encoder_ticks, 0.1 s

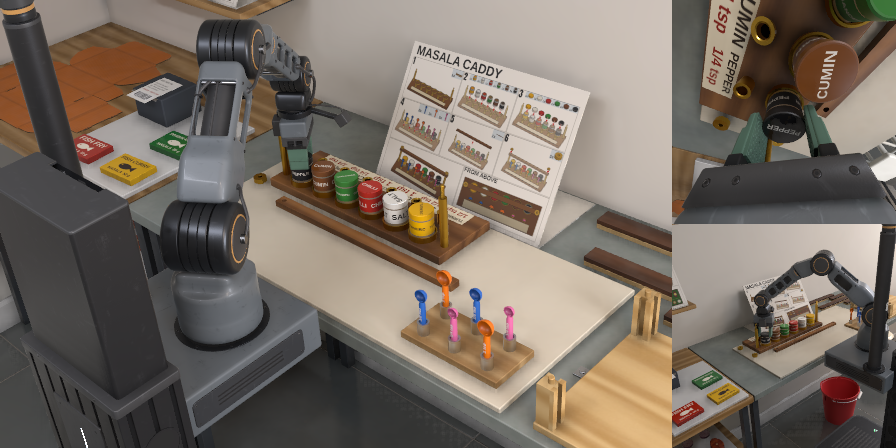R joints -32 41 87 0 52 83, 505 275 91, 1 0 -100, -78 -62 -1, 47. Torso joints 504. Base. Camera -656 -1101 1096, 56 62 -55, 70 -71 -9
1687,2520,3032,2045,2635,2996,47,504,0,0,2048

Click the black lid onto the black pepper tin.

1688,2522,3031,2048,2636,2994,62,504,0,0,2048
